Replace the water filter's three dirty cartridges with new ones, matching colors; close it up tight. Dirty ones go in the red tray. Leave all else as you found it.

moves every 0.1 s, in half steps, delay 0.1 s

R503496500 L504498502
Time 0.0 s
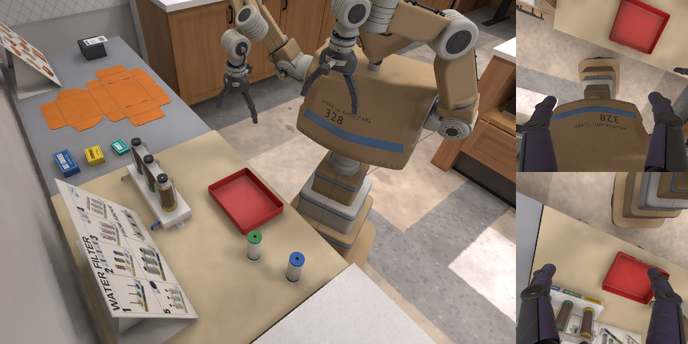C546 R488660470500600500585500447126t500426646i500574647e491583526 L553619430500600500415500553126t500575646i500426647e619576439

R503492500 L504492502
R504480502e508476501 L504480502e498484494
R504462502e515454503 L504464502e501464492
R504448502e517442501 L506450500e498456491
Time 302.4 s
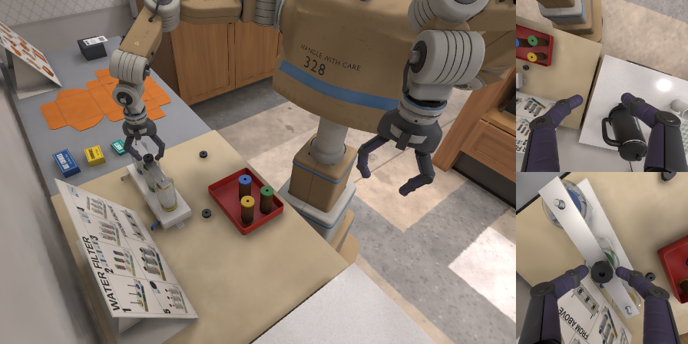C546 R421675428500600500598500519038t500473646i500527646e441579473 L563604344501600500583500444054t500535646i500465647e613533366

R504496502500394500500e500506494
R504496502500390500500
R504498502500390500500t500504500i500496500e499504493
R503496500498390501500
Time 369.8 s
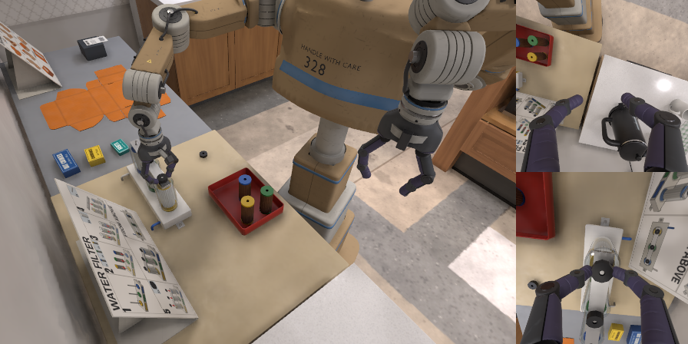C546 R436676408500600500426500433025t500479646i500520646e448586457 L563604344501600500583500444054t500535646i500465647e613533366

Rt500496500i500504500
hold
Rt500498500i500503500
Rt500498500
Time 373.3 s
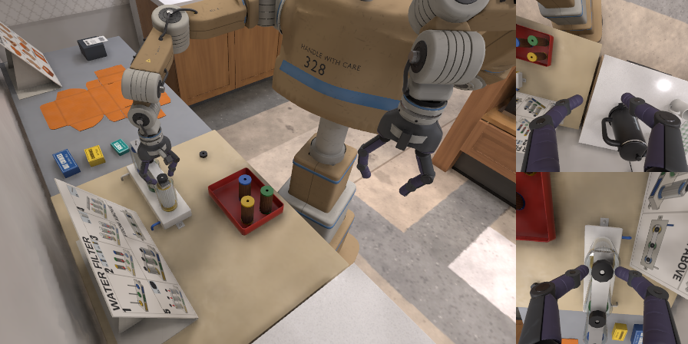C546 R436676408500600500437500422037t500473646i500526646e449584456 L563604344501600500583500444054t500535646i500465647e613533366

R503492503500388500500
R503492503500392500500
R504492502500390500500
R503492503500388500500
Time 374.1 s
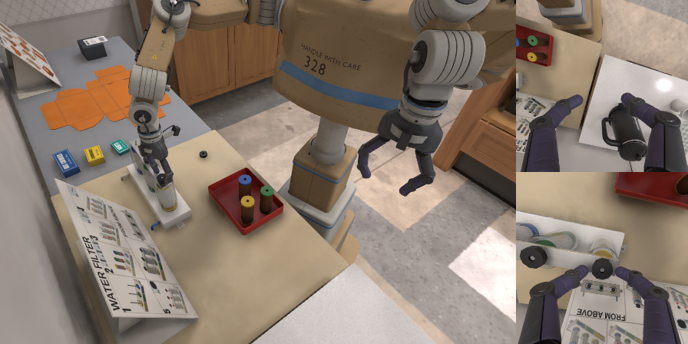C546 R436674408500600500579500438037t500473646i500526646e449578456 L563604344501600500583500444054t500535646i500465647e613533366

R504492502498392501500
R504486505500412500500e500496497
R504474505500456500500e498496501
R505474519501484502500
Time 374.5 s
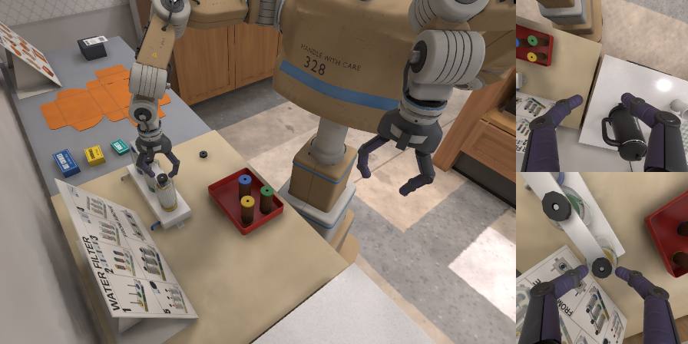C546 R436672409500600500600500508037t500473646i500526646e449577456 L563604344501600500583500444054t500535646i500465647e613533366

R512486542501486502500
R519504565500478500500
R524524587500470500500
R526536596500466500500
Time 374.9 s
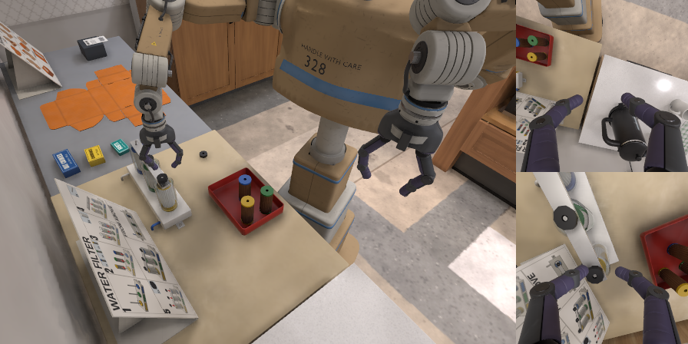C546 R439671419499600500597501526037t500473646i500526646e442575469 L563604344500600500583500444054t500535646i500465647e613533366

R526538599502466499500
R527538600502466499500e475528579
R530538600502464499500e479544583
R528538602500464500500e487538581
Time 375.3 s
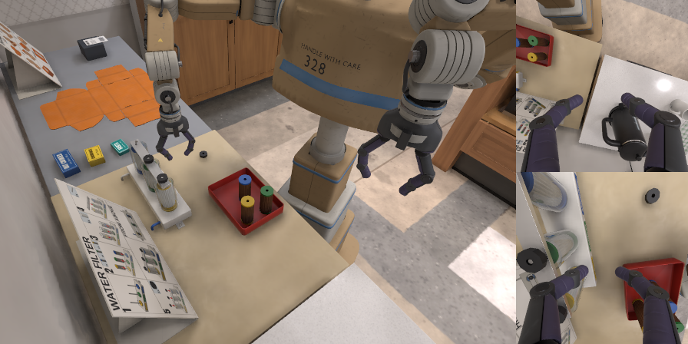C546 R444680440500600500586501550037t500473646i500526646e437581487 L563604344501600500583500444054t500535646i500465647e613533366

R527538600500466500500e495532580
R527538597502466499500e499530579
R527540600502464499500
R525538592500468500500
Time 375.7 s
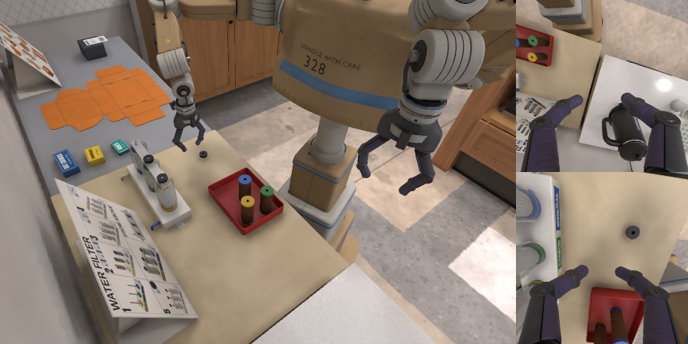C546 R450688459500600500572500569037t500473646i500526646e437586501 L563604344501600500583500444054t500535646i500465647e613533366

R524538582500472500500e513524568
R516538557500480500500
R508540528500490500500
R504536507500496500500
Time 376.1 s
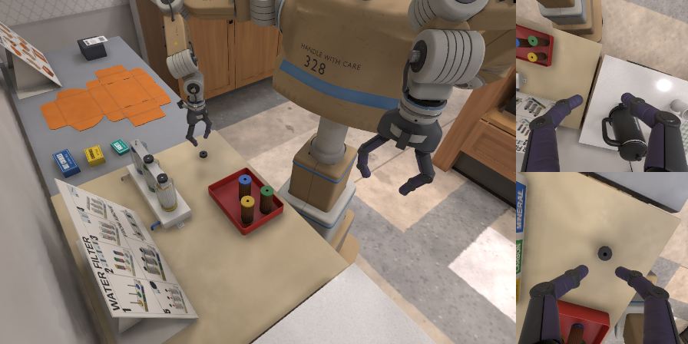C546 R454698477500600500556500583037t500473646i500526646e440592515 L563604345500600500583500444054t500535646i500465647e613533366

R504524502
R503510500498500501500
hold
hold
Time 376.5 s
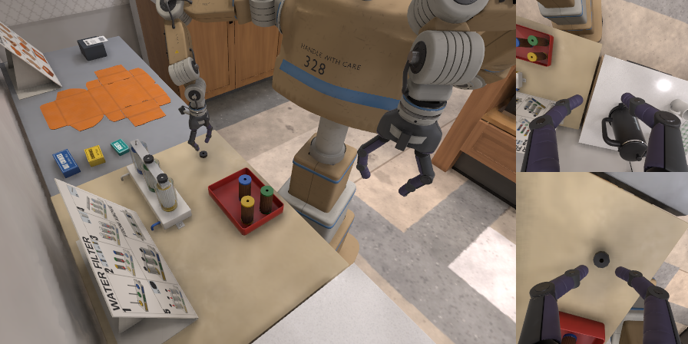C546 R454703477500600500555500584037t500473646i500526646e439594513 L563604344501600500583500444054t500535646i500465647e613533366

hold
hold
hold
R503498500
R503498497
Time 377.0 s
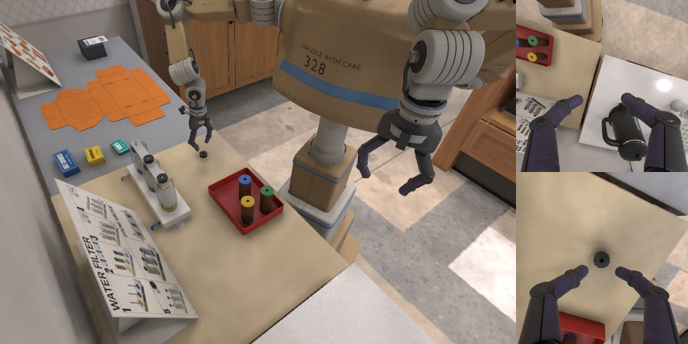C546 R454703477500600500555500584037t500473646i500526646e440594513 L563604344501600500583500444054t500535646i500465647e613533366

hold
hold
hold
R503510500
R503526500
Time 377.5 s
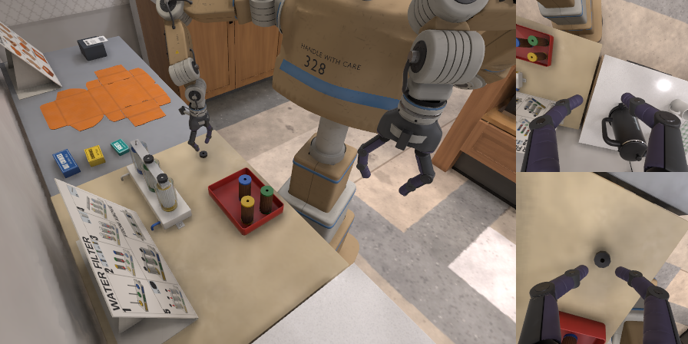C546 R455703477500600500555500584037t500473646i500526646e439594513 L563604344501600500583500444054t500535646i500465647e613533366

R503540503
R503544503t500504500i500496500
R503536500
R503522500t500504500
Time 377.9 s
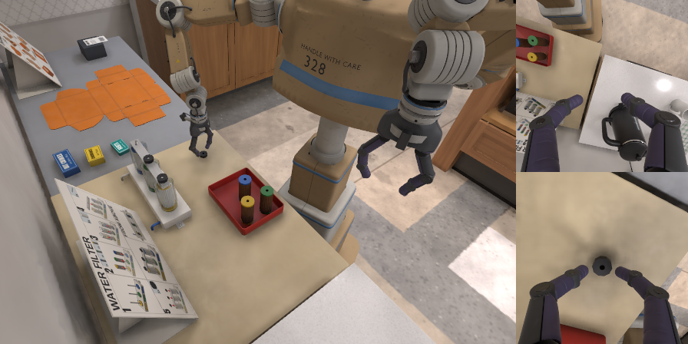C546 R455712477500600500555500584036t500473646i500526646e439599509 L563604344501600500583500444054t500535646i500465647e613533366

R504510502t500504500i500496500
R504502502t500504500i500496500
Rt500503499i500496499
Rt500508497i500487496
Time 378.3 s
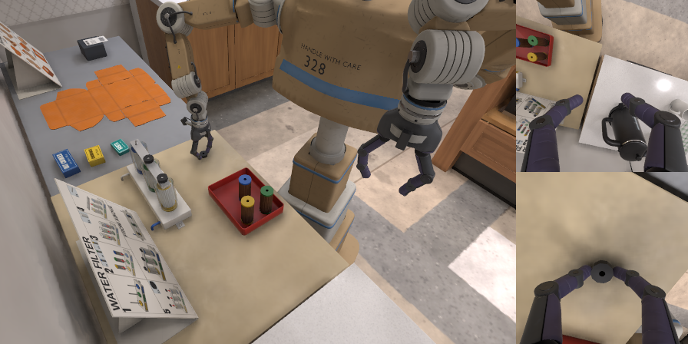C546 R455715477500600500555500584027t500478646i500522646e440601508 L563604344501600500583500444054t500535646i500465647e613533366

R501494502t500514494i500478491
R503484500t500514495i500478491
R503470500t500515495i500477491
R503464500
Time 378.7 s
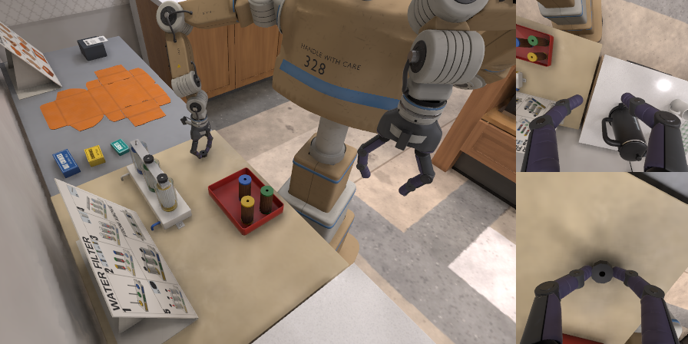C546 R455714477500600500555500584024t500479645i500520646e440600508 L563604344501600500583500444054t500535646i500465647e613533366

R502464499
R503476500
R501490502
hold
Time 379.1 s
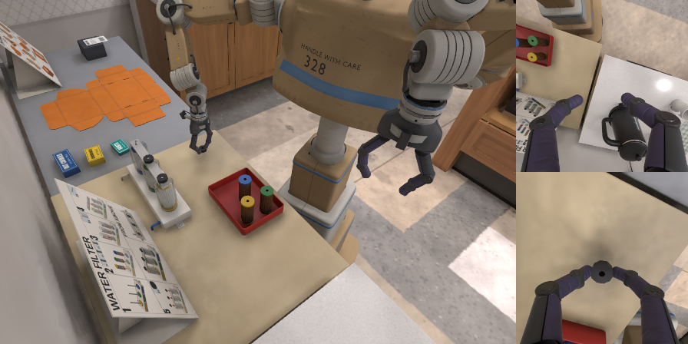C546 R455708477500600500555500584024t500479645i500520646e440597512 L563604344501600500583500444054t500535646i500465647e613533366

hold
R502482499
R497464497500496500500
R481450487500486500500
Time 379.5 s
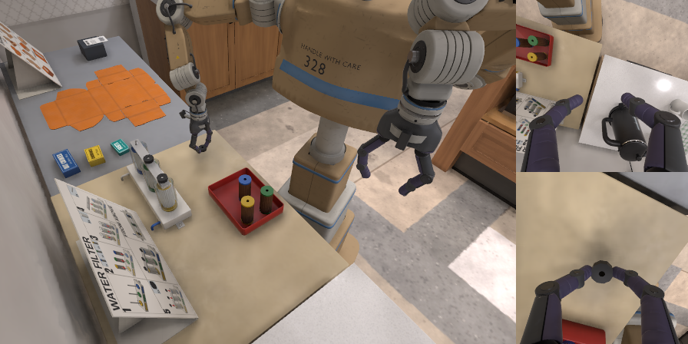C546 R454707477500600500555500584024t500479645i500520646e440596512 L563604344501600500583500444054t500535646i500465647e613533366

R461442475500474500500
R447444469500466500500
R443450464501464502500
R442452462501462502500
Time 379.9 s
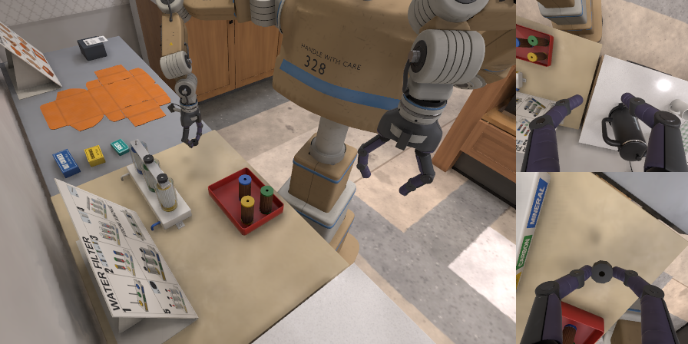C546 R445694471500600499536501593024t500479645i500520646e439590513 L563604344501600500583500444054t500535646i500465647e613533366

R441452461501462502500
R442452462500462500500
R442452462500462500500
R442454462501464502500
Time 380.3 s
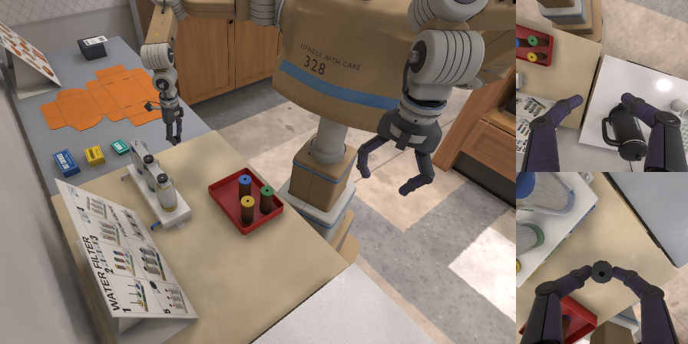C546 R433686464500600499512501599024t500479645i500520646e438587510 L563604344501600500583500444054t500535646i500465647e613533366

R441454464501464502500
R441452464501462502500
R443452464501462502500
R443454464500462503500
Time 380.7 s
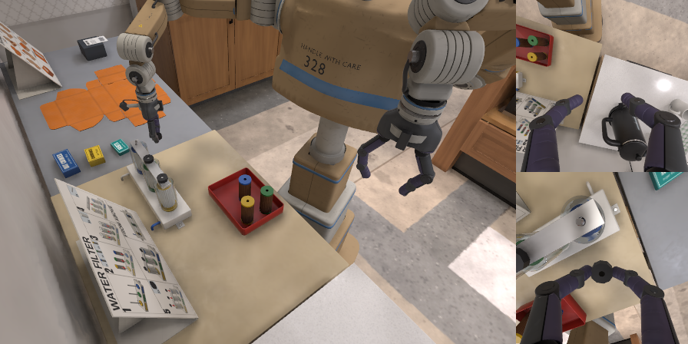C546 R418675455501600500480500598024t500479645i500520646e437582499 L563604344501600500583500444054t500535646i500465647e613533366

R446458467500464503500
R458470472501472502500
R475486482501480502500
R488504492
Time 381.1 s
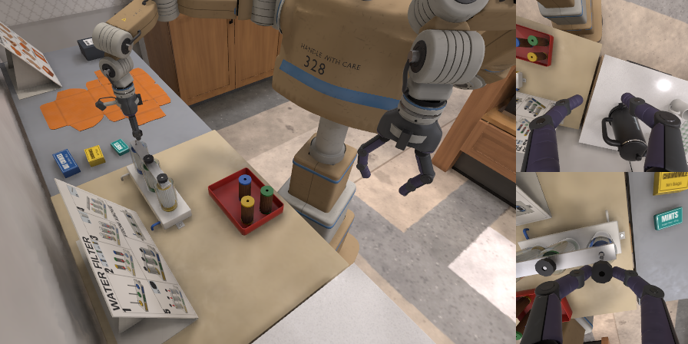C546 R406668449501600500457500590024t500479645i500520646e437579488 L563604344501600500583500444054t500535646i500465647e613533366

R499514498
R504510502
hold
hold
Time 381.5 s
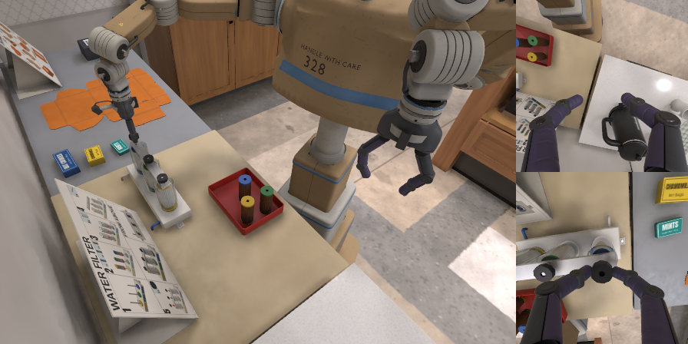C546 R405671448500600500455500589024t500479645i500520646e437580487 L563604344501600500583500444054t500535646i500465647e613533366

hold
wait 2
R505496503
hold
hold
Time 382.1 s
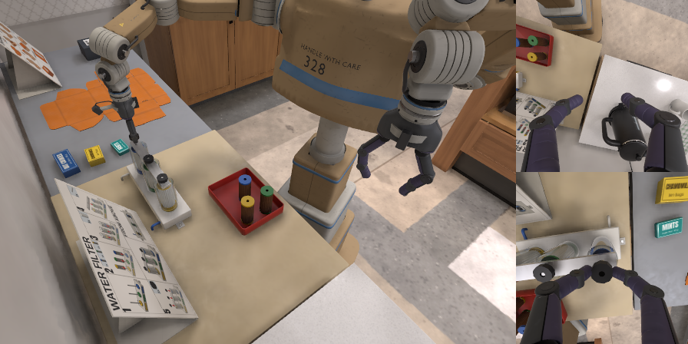C546 R405671448500600500455500589024t500479645i500520646e437580487 L563604344501600500583500444054t500535646i500465647e613533366

hold
R504500502
R504504502
R503506500
R503508500
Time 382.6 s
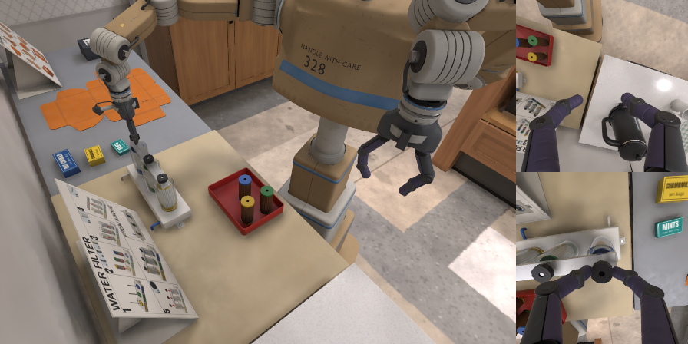C546 R406671448500600500455500589024t500479645i500520646e437581487 L563604344501600500583500444054t500535646i500465647e613533366

R504508502
R504508502
R504508502
R504504502
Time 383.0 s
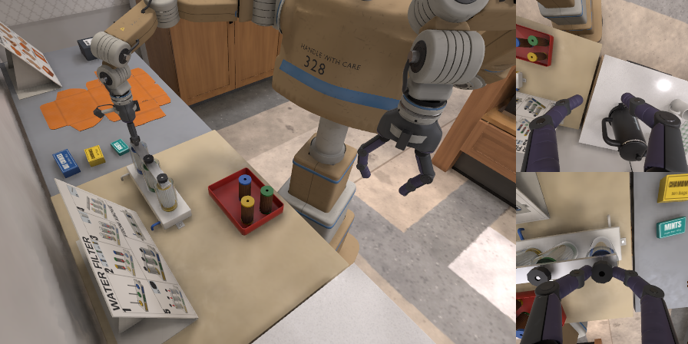C546 R405674448500600500455500589024t500479645i500520646e437583486 L563604344501600500583500444054t500535646i500465647e613533366

R504500502
hold
hold
R503496500500544500500
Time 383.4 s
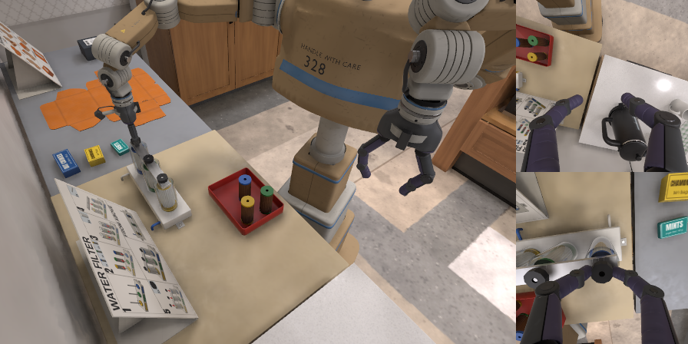C546 R406675448500600500455500589024t500479645i500520646e437583486 L563604344501600500583500444054t500535646i500465647e613533366

R503496500500590500500
R503496500498606501500
R504496502498608501500
R504496502500608500500e502504493
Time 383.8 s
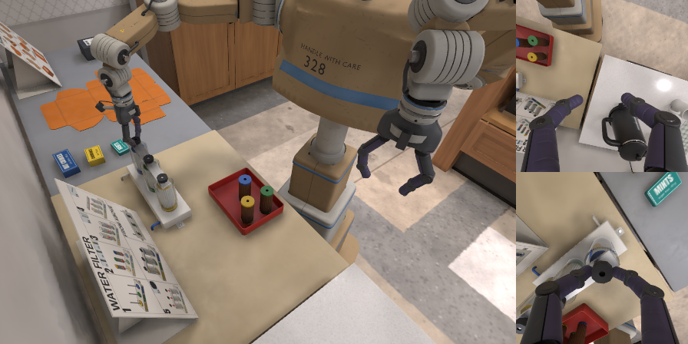C546 R406675448500600500516500599024t500480645i500520646e437585487 L563604344501600500583500444054t500535646i500465647e613533366

R504496502500608500500
R503496500500608500500e502500490
R504498502500606500500
R504496502500606500500e499498490
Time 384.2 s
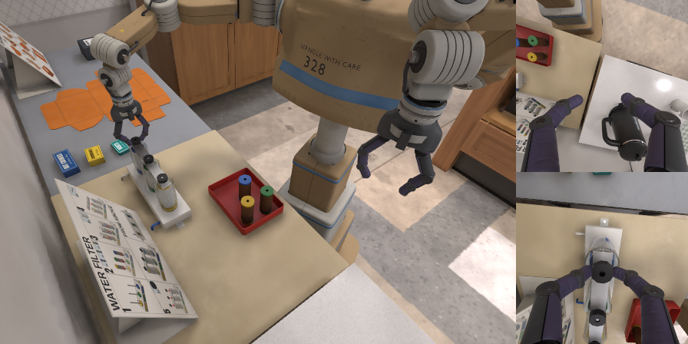C546 R406675448500600500583500556024t500480645i500520646e437585487 L563604344501600500583500444054t500535646i500465647e613533366

R504496502500608500500
R504496502500608500500e499500490
R504496502500608500500
R504496502500606500500e504498492
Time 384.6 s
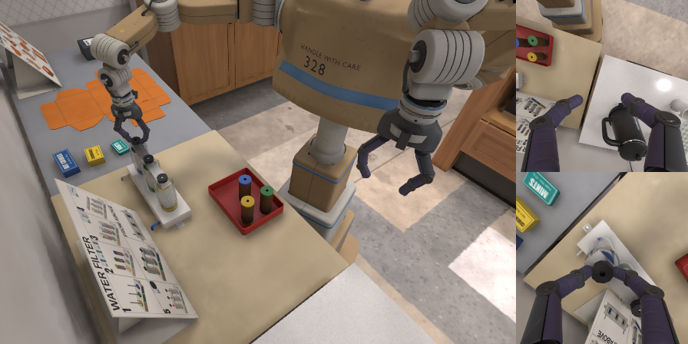C546 R406675448500600500598500479024t500480645i500520646e437585487 L563604344501600500583500444054t500535646i500465647e613533366

R504498502500608500500
R503496500500606500500e501502489
R503496500500608500500
R503496500500610500500e502502490
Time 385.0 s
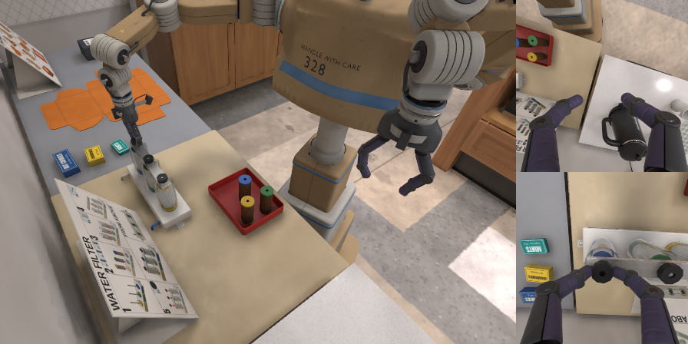C546 R406675448500600501543500410024t500480645i500520646e437586487 L563604344501600500583500444054t500535646i500465647e613534366

R503496500498608501500e499496493
R503496500498606501500
R503498500500608500500e501502489
R503498500500608500500
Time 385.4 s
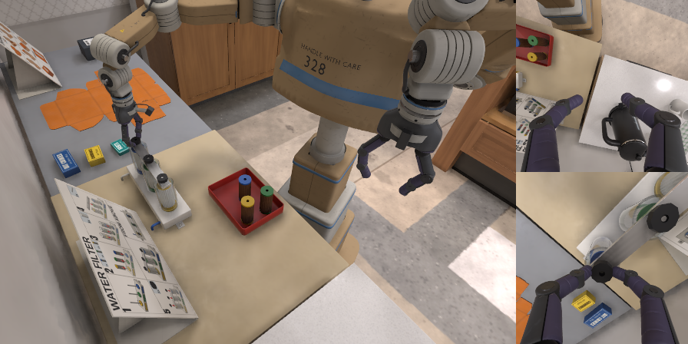C546 R406675448500600500464501407024t500479646i500520646e437585487 L563604344501600500583500444054t500535646i500465647e613534366

R503496500498608501500e502500496
R503496500498606501500
R503498500500606500500e501502489
R503496500500608500500
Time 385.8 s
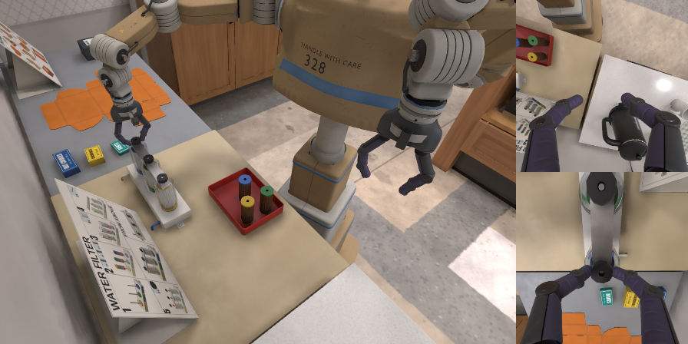C546 R406675448500600500408500461024t500479646i500520646e437586486 L563604344501600500583500444054t500535646i500465647e613533366

R503496500500602500500t500512495i500484494
R503498500498564501500t500504499i500494499
R504496502498522501500t500499500i500501500
R504496502500504500500t500497500i500503500
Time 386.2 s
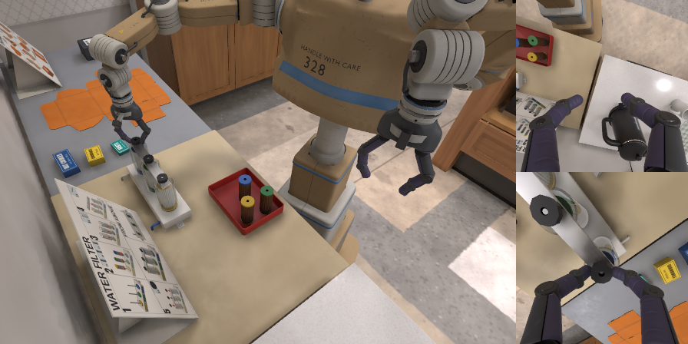C546 R406675448500600500400500509025t500478646i500520646e437587487 L563604344501600500583500444054t500535646i500465647e613533366

Rt500496500i500505500
hold
Rt500498500
Rt500498500i500502500
hold
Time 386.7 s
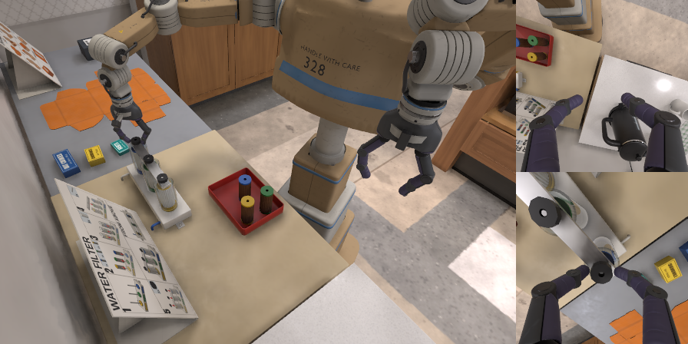C546 R406675448500600500400500510035t500474646i500525646e437587487 L563604344501600500583500444054t500535646i500465647e613533366

R504496502500476500500e501490489
R504494502500434500500i500501500
R504494502498404501500
R504496502500394500500
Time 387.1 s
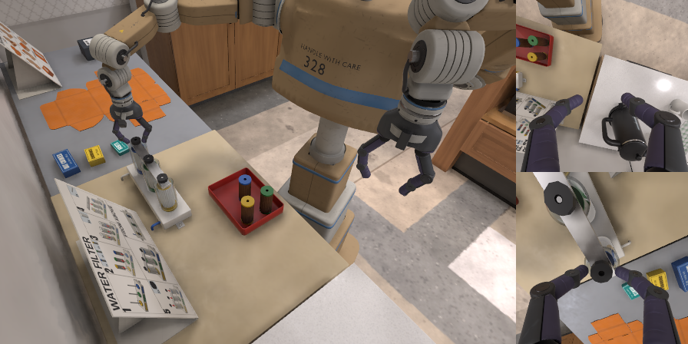C546 R406675448500600500403500478037t500473646i500526646e437585487 L563604344501600500583500444054t500535646i500465647e613533366

R504496502500392500500
R503496500500394500500
R504496502500394500500e501488489
R503496500500396500500
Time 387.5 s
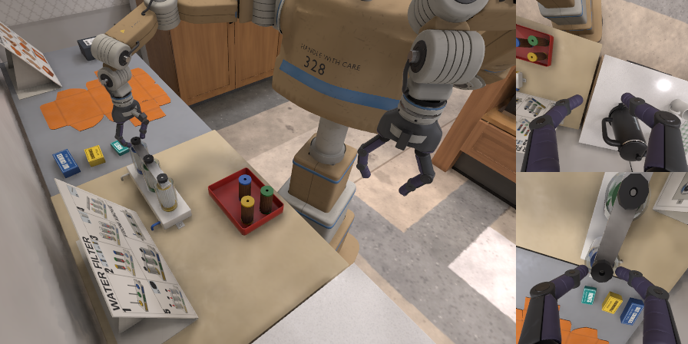C546 R406675448500600500459500409037t500473646i500527646e437583486 L563604344501600500583500444054t500535646i500465647e613533366

R504496502500396500500
R504496502500392500500
R504496502498392501500
R506496500498396501500e500502497
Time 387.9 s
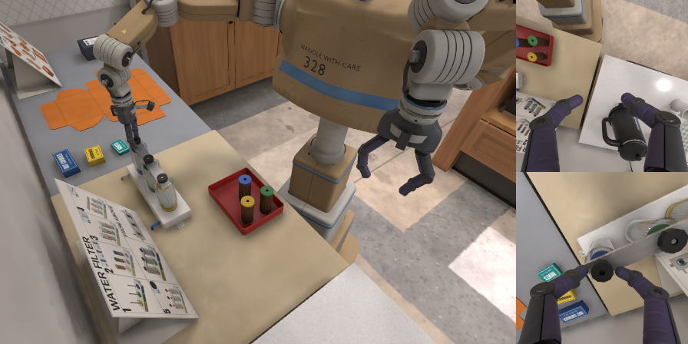C546 R406675448500600500536500407037t500473646i500527646e437580486 L563604344501600500583500444054t500535646i500465647e613533366

R504496502501394502500
R504496502501392502500e501506492
R504494499500394500500
R504496502500394500500e499502493
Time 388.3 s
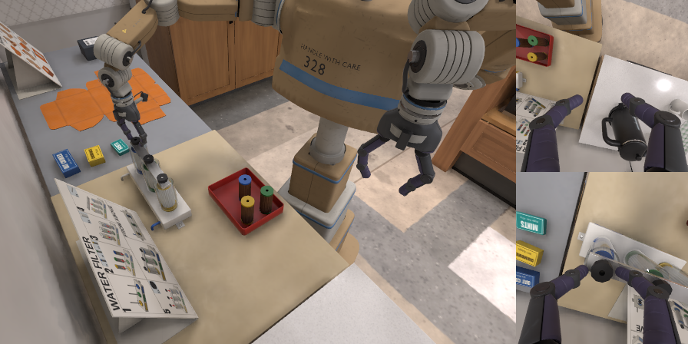C546 R406675448500600500592500462037t500473646i500527646e437580486 L563604344501600500583500444054t500535646i500465647e613533366

R503496500500396500500
R504498502500394500500e501506492
R503496500498392501500
R504496502498394501500e502502496
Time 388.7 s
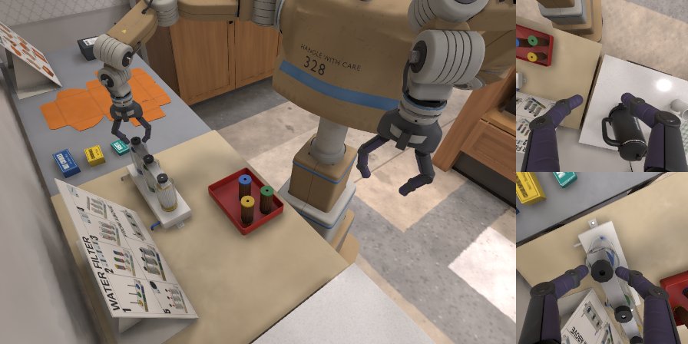C546 R406675448500600500592500539037t500473646i500527646e437581486 L563604344501600500583500444054t500535646i500465647e613533366

R503494500501392502500
R504496502501394502500e502506490
R504496502500394500500t500505500i500496500
R504498502500392500500e499504493
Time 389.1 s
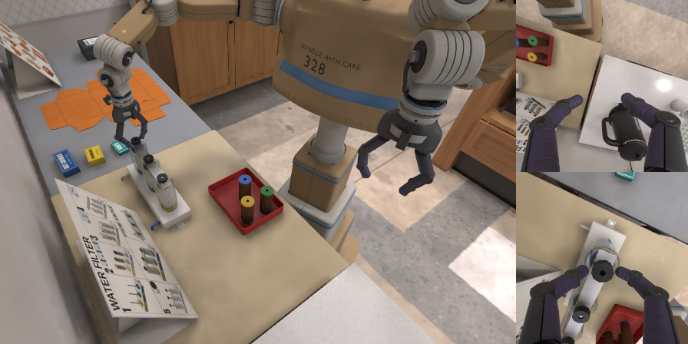C546 R406675448500600500545500589037t500473646i500527646e437580486 L563604344501600500583500444054t500535646i500465647e613533366

R503496500498418501500t500505500i500496500
R504496502500462500500t500504500i500496500
R504496502500516500500t500501500i500499500
R504496502500570500500t500505498i500493498
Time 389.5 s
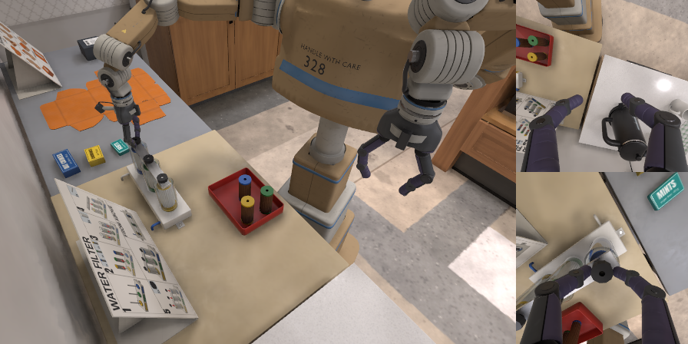C546 R406675448500600500502500600028t500478646i500522646e437580486 L563604344501600500583500444054t500535646i500465647e613533366

R504496502500600500500t500511496i500484494
R504496502500610500500t500516494i500476491
R504496502500612500500i500478491
R504496502500612500500t500516494i500477491
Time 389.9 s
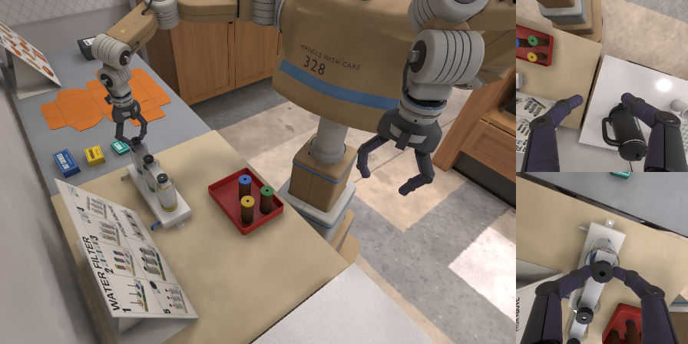C546 R406675448500600500576500566024t500480645i500521646e437584487 L563604344501600500583500444054t500535646i500465647e613533366

R504496502500610500500
R504496502500610500500e502504493
R504496502500612500500
R504496499500612500500e500498487
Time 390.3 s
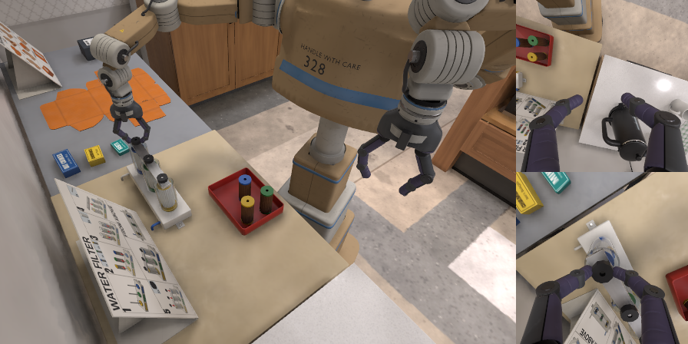C546 R406675448500600500600500500024t500480645i500521646e437585487 L563604344501600500583500444054t500535646i500465647e613533366

R503496500500612500500
R503496500500608500500e501502489
R503496500500610500500
R503496500500610500500e502500490
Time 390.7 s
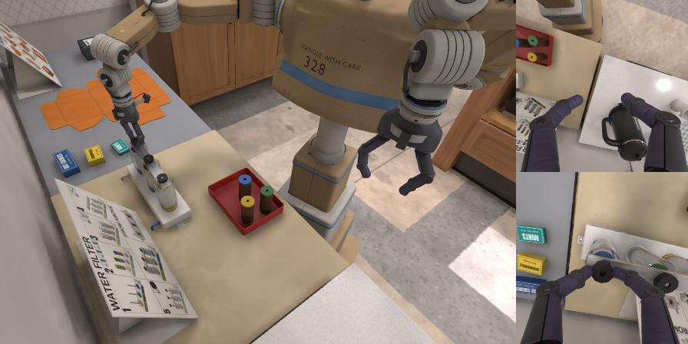C546 R406675448500600500558500418024t500480645i500521646e437586487 L563604344501600500583500444054t500535646i500465647e613533366

R503496500500608500500
R503496500500612500500e504502492
R503496500498610501500e498498494
R503496500498610501500
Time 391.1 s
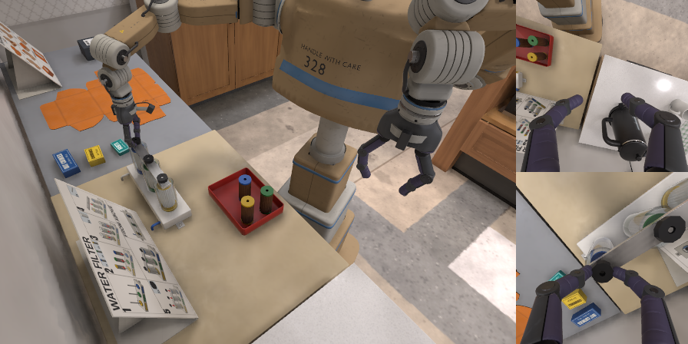C546 R406675448500600500478500402024t500480645i500521646e437585487 L563604344501600500583500444054t500535646i500465647e613533366

R503496500500608500500e501500489
R503496500500610500500
R503496500498586501500t500508497i500488496e500498497
R501496502498542501500t500501500i500500501
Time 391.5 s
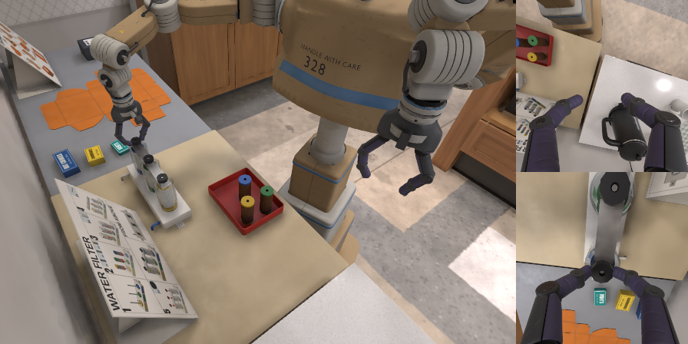C546 R406675448500600500417500444024t500479646i500520646e437585487 L563604344501600500583500444054t500535646i500465647e613533366

R501496502500512500500t500498500i500502500
R504496502500502500500t500497500i500504500
Rt500497499i500504499
hold
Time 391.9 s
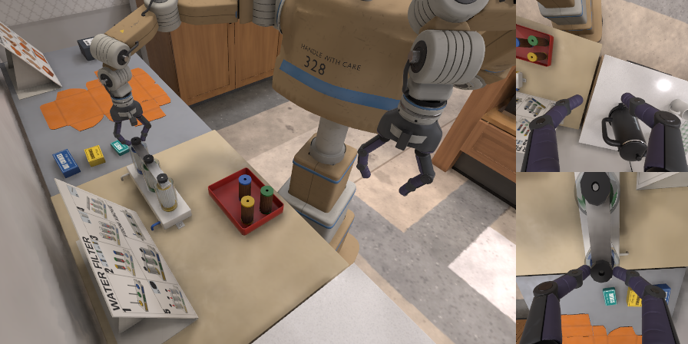C546 R406675448500600500414500449030t500476646i500523646e437585487 L563604344501600500583500444054t500535646i500465647e613533366

R504496502t500498500i500502500
R504496502500476500500i500502501
R504496502500432500500t500498501
R503496500500400500500
